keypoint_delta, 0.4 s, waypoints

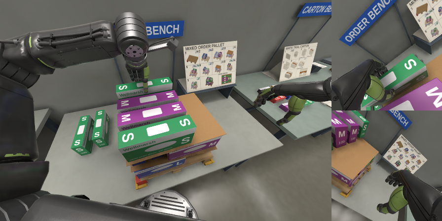R 346 277 250, 0 100 0, -32 0 95, 68, tips 15 5 125, 21 88 126, 4 88 125, -13 89 122, -28 91 109. L -87 263 387, 0 100 -1, 27 0 -96, 46, tips 15 -17 124, 21 -78 125, 4 -78 125, -13 -78 122, -28 -87 110. Base. Camera 656, 0 73 68, 100 0 0

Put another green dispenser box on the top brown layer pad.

R500500500501500495498500504t500500500i500500500m500499500r500500500l501500500 L500517492496499515504499486t500471492i500518496m500510497r501505499l500499500 B500500500
